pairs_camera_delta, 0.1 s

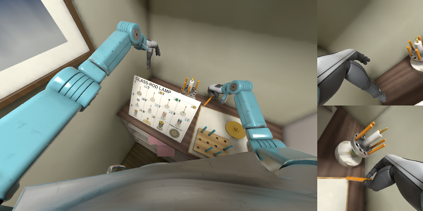R 355 -60 709, 19 48 86, -45 -73 51, 0, tips 16 36 124, 16 58 124, 7 44 66. L -29 -259 603, 10 47 88, -47 80 -38, 96, tips 15 12 123, 21 -106 124, 4 -106 125. Base. Camera 701, 0 -57 -82

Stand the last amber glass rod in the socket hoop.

R: position x=-1 y=-10 z=-13 rotation rx=+2.5 ry=-0.7 rz=-8.0 grip=-1 thumb thumb_x=+0 thumb_y=+2 thumb_z=+0 index index_x=+0 index_y=-3 index_z=-1 middle middle_x=+0 middle_y=+0 middle_z=+0 | L: position x=+0 y=+0 z=+0
